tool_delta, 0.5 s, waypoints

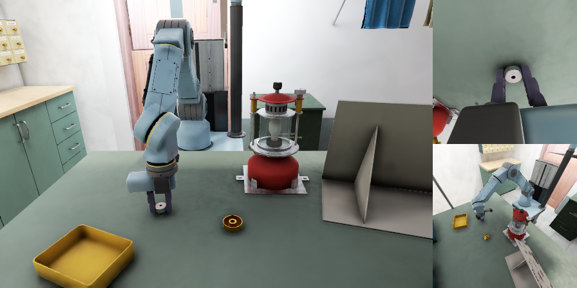R -128 384 549, 0 100 -1, -99 0 -11, 26. Base. Camera 405, -1 39 92, 100 3 0

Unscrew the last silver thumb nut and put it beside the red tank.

R500499498500500500515 B500500500
